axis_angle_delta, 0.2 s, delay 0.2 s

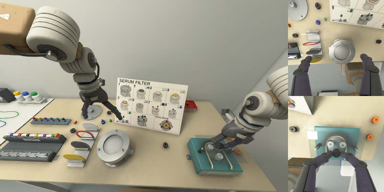R 305 -311 142, 0 0 -100, 2 -100 0, 15, tips 0 -15 145, 0 16 146. L 362 190 230, 0 0 -100, 0 -100 0, 126, tips 0 75 146, 0 -74 147. Base. Camera 109 3 554, 78 4 -63, 4 -100 0

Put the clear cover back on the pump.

right position: 0.0 0.0 -1.0; gripper: 0.0; thumb: 0.0 2.0 -0.9; index: 0.0 -3.0 -1.5
left position: 0.0 0.0 0.0; rotation: -0.61 -0.79 -0.01 0.1
base: 0.0 0.0 0.0
